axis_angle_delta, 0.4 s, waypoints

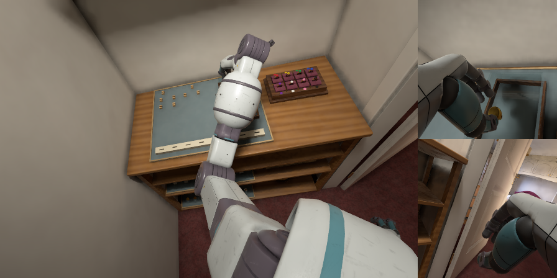R 428 -70 624, 56 13 -82, 83 -17 53, 30, tips 21 33 154, 30 83 155, 6 83 154. L 668 623 932, 2 3 -100, -23 -97 -3, 35, tips 22 -30 153, 34 -85 154, 9 -86 154. Base. Camera 61 249 1604, 38 40 -83, 51 -84 -18

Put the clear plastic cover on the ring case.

right thumb: 0.0 0.0 0.0; index: 0.0 0.0 0.0; middle: 0.0 0.0 0.0
left position: 0.0 -0.3 -2.3; rotation: 0.66 0.17 -0.73 0.5; gripper: 2.5; thumb: 0.0 -0.5 0.0; index: 0.0 0.7 0.0; middle: 0.0 0.6 0.0
base: 0.0 0.0 0.0
